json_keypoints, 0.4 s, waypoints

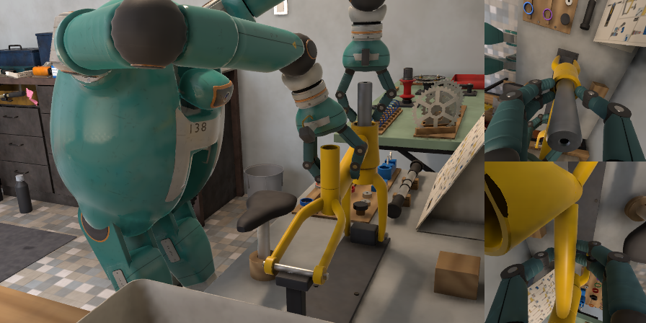R 473 -69 214, 29 19 -94, -95 -3 -30, 26, tips 0 -22 145, 12 22 145, -12 21 145. L 469 90 293, -1 0 -100, 97 23 -1, 30, tips 0 24 145, 12 -23 146, -12 -23 146. Base. Camera 743 -919 522, -47 83 -30, 88 47 -6
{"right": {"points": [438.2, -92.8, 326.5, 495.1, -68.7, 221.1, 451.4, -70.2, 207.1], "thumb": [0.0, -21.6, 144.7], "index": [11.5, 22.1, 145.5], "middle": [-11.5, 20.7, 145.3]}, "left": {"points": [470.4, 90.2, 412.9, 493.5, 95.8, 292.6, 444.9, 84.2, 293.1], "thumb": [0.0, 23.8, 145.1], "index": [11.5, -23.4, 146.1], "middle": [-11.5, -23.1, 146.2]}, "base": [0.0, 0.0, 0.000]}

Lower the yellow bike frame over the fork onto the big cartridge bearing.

{"right": {"points": [439.4, -91.8, 328.3, 487.6, -68.4, 219.8, 458.0, -69.6, 210.8], "thumb": [0.0, 7.3, 131.9], "index": [11.5, -6.0, 133.5], "middle": [-11.5, -6.8, 132.3]}, "left": {"points": [459.9, 132.3, 438.4, 489.2, 139.0, 318.1, 428.8, 124.5, 318.7], "thumb": [0.0, 30.0, 145.6], "index": [11.5, -28.7, 146.7], "middle": [-11.5, -28.5, 146.6]}, "base": [0.3, -0.4, 0.000]}
